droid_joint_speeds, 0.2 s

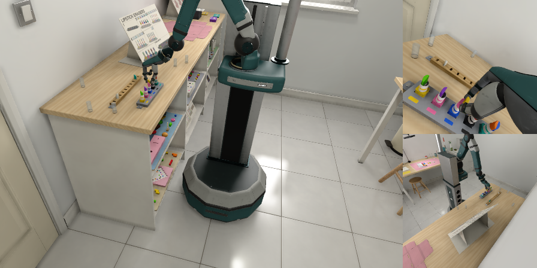R joints 81 24 137 -22 14, 153 -445 879, 16 -6 -99, -4 -100 6, 2, tips 15 34 125, 16 58 126, 7 44 68. Torso joints 619. Base. Camera 1305 57 1526, -77 -14 -62, -23 97 6

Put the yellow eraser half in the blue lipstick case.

[0.01, 0.08, -0.01, -0.07, 0.00, 1.00, 0.000, 0.000, 0.000, 0.000, 0.000, 0.000, 0.000, 0.000, 0.000, 0.000, 0.000, 0.000, 0.00]
